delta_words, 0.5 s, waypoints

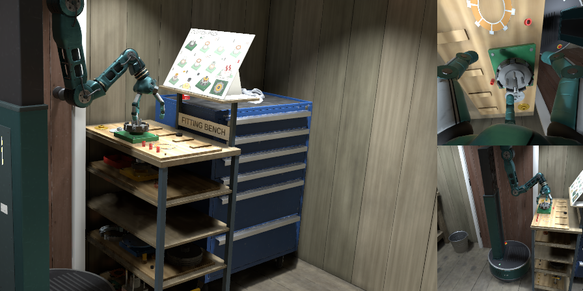R -281 430 2214, 0 100 0, -100 0 -7, 121, tips 0 -70 153, 59 34 153, -59 34 152. Base. Camera 1395, 1 24 97, 100 -6 0

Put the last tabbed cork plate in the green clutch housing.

R right 64 down 37 near 57 cw 3 close 37t500513500i481489500m520488499 B500500500
